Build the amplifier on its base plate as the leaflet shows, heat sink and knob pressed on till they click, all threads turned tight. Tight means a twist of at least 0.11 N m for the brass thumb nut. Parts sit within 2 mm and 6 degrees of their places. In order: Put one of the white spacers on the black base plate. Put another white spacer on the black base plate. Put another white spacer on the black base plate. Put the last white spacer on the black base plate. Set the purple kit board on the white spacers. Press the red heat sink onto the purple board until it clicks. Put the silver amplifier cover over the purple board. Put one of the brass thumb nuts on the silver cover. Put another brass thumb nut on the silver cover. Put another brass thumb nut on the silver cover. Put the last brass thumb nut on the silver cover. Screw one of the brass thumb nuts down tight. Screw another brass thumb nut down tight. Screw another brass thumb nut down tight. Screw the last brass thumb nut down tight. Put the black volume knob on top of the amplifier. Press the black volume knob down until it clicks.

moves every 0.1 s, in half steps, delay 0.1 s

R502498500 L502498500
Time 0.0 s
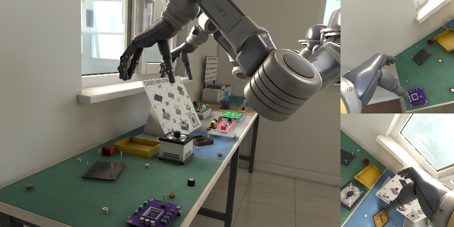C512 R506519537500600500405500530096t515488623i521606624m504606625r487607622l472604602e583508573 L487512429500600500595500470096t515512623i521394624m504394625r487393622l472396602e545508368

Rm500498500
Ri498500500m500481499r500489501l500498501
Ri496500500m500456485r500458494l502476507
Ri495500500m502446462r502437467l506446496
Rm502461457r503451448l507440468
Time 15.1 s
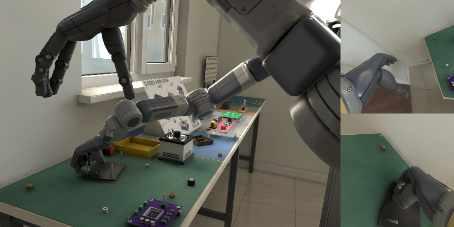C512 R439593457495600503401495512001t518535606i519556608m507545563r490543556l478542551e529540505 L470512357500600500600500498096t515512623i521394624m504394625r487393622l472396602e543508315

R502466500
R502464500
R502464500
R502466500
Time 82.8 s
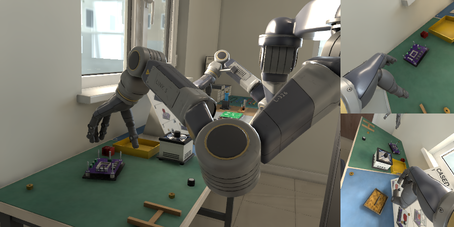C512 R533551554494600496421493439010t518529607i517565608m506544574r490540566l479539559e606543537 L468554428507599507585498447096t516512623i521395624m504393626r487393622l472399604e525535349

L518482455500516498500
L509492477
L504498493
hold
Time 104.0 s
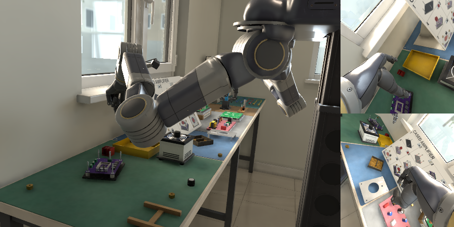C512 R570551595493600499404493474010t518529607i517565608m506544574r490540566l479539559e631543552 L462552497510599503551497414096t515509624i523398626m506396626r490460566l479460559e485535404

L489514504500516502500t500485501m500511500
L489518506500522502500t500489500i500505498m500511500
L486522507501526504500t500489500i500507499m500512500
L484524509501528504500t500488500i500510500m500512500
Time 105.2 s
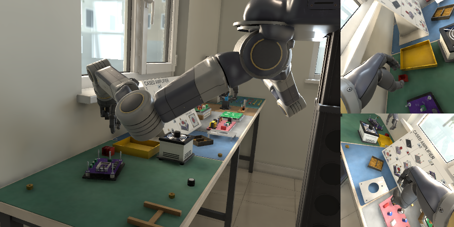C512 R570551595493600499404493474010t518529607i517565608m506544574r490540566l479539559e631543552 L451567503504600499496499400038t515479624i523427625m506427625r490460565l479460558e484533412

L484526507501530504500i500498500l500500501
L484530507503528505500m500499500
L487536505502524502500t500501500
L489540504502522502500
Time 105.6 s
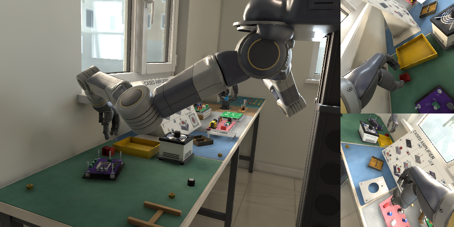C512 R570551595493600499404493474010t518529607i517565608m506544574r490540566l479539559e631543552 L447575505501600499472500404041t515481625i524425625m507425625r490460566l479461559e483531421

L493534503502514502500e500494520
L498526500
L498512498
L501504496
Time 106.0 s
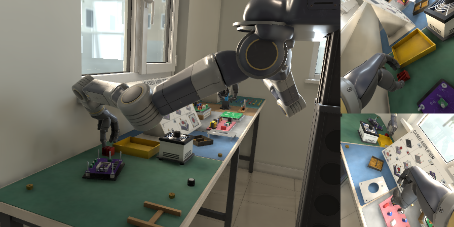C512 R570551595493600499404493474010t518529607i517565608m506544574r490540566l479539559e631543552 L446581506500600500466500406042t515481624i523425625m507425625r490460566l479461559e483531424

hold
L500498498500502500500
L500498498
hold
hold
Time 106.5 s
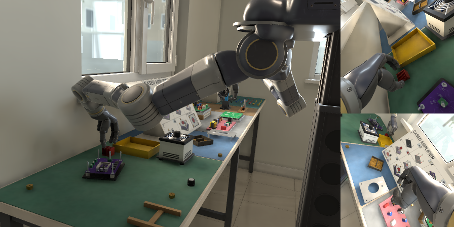C512 R570551595493600499404493474010t518529607i517565608m506544574r490540566l479539559e631543552 L446581506500600500465500406042t515481624i523425625m507425625r490460566l479461559e483531424

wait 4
L502510498
L502522498
L502528498
L500526498
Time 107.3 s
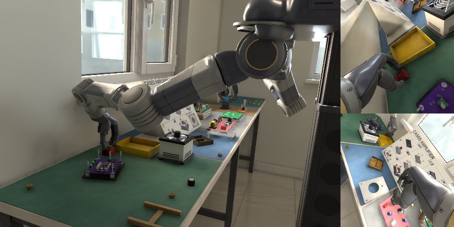C512 R570551595493600499404493474010t518529607i517565608m506544574r490540566l479539559e631543552 L446584506500600500466500406042t515482624i523425625m507425625r490460566l479461559e484532425

L500516498
L501512496500498502500
hold
L501510496m499498501
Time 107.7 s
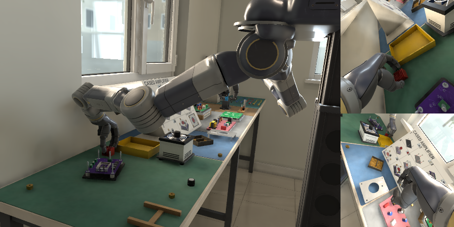C512 R570551595493600499404493474010t518529607i517565608m506544574r490540566l479539559e631543552 L446586506500600502466502406041t515482624i523425625m507426625r490460566l479461559e485533425

hold
Lt500495500i500503500m499502501
Li500504500m500503501
Lt500495500i500504500m500504501
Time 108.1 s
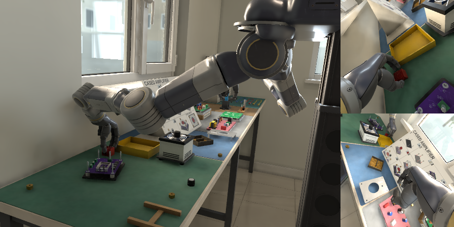C512 R570551595493600499404493474010t518529607i517565608m506544574r490540566l479539559e631543552 L446586506500600502466502406036t515478625i523427625m507427625r490460566l479461559e485533425

Lt500495500i500504500m500504500
Lt500495500i500504500m500505500
Lt500495500i500504500
Lt500500499i500499500m499505500
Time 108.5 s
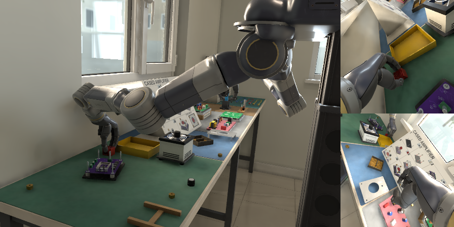C512 R570551595493600499404493474010t518529607i517565608m506544574r490540566l479539559e631543552 L446586507500600502466502406029t515474625i524431625m507429625r490460566l479461559e485533425

Lt500501500i500499500m499505500
Lt500496499i500502500m499500500
Lt501488498i500506499m500502499r500500498l500500499
Lt501482495i499508498m500505497r500500497l500500497
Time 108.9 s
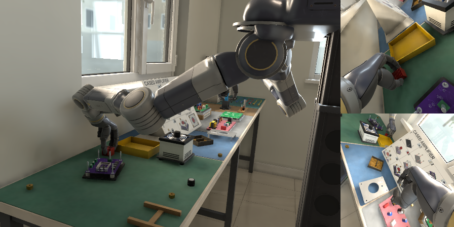C512 R570551595493600499404493474010t518529607i517565608m506544574r490540566l479539559e631543552 L446588506500600500466500406027t515473624i524431625m506431625r490459566l479461559e485533425

Lt502482495i499509498m500507497r500500497l501500497
Lr500500497
Lr500500497l501499498
Lr500500497l500500498
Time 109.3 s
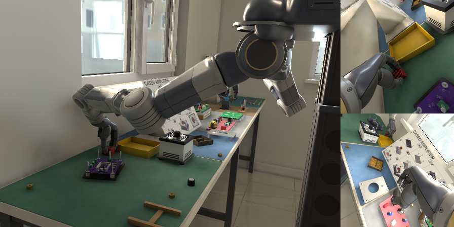C512 R570551595493600499404493474010t518529607i517565608m506544574r490540566l479539559e631543552 L446588506500600500466500406025t515472624i524431625m506431625r490460562l479460556e485533425

Lr500500497l500500498
Lr500500497l500500498
L500494498
L501478496i499510498r500499498l500499498
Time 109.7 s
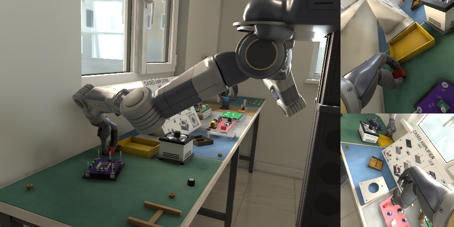C512 R570551595493600499404493474010t518529607i517565608m506544574r490540566l479539559e631543552 L446587506500600500466500406025t515472624i524431625m506431625r490460559l479460553e485533425

L501458494500498500500
L503442486500486500500
L504440478500474500500r499499499l500499499e494498452
L504452472500466500500
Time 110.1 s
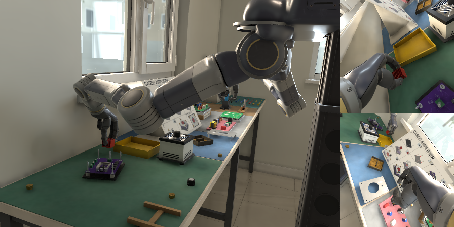C512 R570551595493600499404493474010t518529607i517565608m506544574r490540566l479539559e631543552 L446576503499600500476500403025t514472624i524432626m506431625r490459557l478459552e483532418

L504468470500464500500
L504478472500464498500r500499499
L504484472500464498500
L504486472500464500500
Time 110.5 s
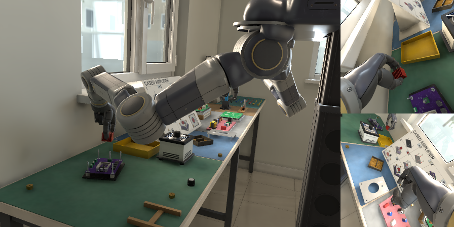C512 R570551595493600499404493474010t518529607i517565608m506544574r490540566l479539559e631543552 L447570497500600500504500400025t514472624i524432626m506431625r490458556l478458551e486536408

L504488472500464500500
L504490470500464500500
L504492470500464500500
L504494472500464500500e514510474
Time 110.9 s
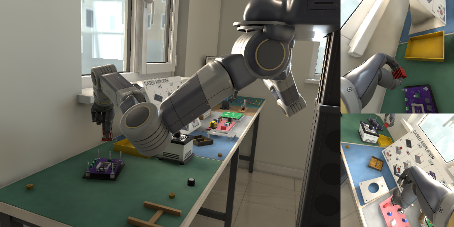C512 R570551595493600499404493474010t518529607i517565608m506544574r490540566l479539559e631543552 L448569492499600500529500404025t514472624i524432626m506431625r490458556l478458551e488539402

L504496472500462500500
L502496470500462500500
L504496470498464498500
L504498472498464500500
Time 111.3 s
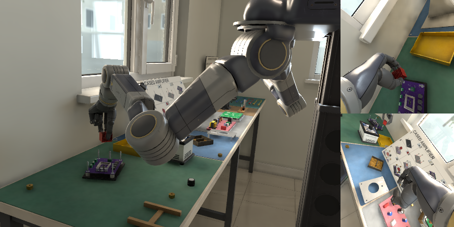C512 R570551595493600499404493474010t518529607i517565608m506544574r490540566l479539559e631543551 L448568485500600500558500418025t514472624i524432626m506431625r490458556l478458551e493543397

L504500472500464500500
L504500472500464500500
L504500470500464500500
L504502470500464500500i498510497m500507498e511512496
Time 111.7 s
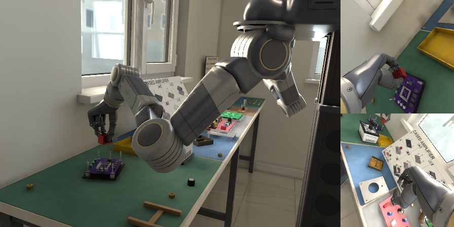C512 R570551595493600499404493474010t518529607i517565608m506544574r490540566l479539559e631543552 L449568479500600500578500438025t514472624i524432626m506431625r490458556l478458551e497547396

L504504472500464500500e509510498
L504504472498464500500
L504504472498464500500
L504506472500464500500
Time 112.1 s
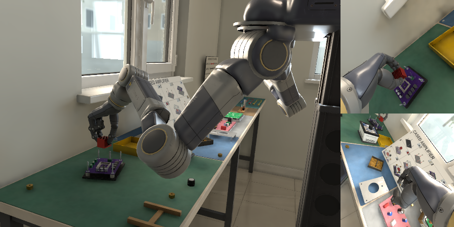C512 R570551595493600499404493474010t518529607i517565608m506544574r490540566l479539559e631543552 L450569474500600499591500459025t514472624i524432625m507432625r490458556l478458551e499549395

L504506472500464500500
L504508472500466500500
L503512474500468500500
L502516482500476500500
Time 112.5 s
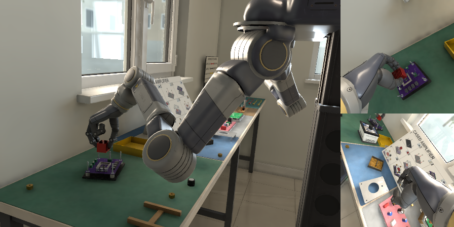C512 R570551595493600499404493474010t518529607i517565608m506544574r490540566l479539559e631543552 L450571467500600500599500488025t514472624i524432625m507432625r490458556l478458551e502553397

L502518488498486500500e506504499
L502512492498494500500e503500496
Le500500498
hold
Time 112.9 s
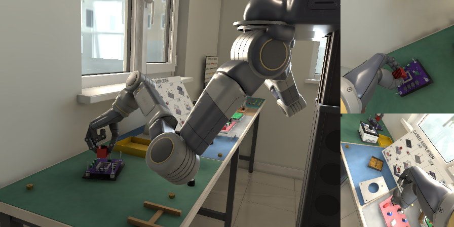C512 R570551595493600499404493474010t518529607i517565608m506544574r490540566l479539559e631543552 L450574466500600499600500495025t514472624i524432625m507432625r490458556l478458551e503553397

hold
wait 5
L502514498503498496500
L504530501505498495500
L504530501
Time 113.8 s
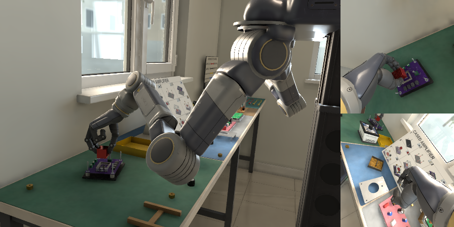C512 R570551595493600499404493474010t518529607i517565608m506544574r490540566l479539559e631543552 L451576466502600500600498496025t514472624i524432625m507432625r490458556l478458551e505555397

L502522498502500498500
L500514498
L501510496
L502508498
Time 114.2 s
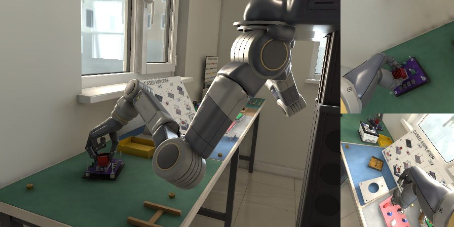C512 R570551595493600499404493474010t518529607i517565608m506544574r490540566l479539559e631543552 L451581467503600502600497496025t514472624i524432625m507432625r490458556l478458551e508556397

L502508498
L502506498
hold
hold
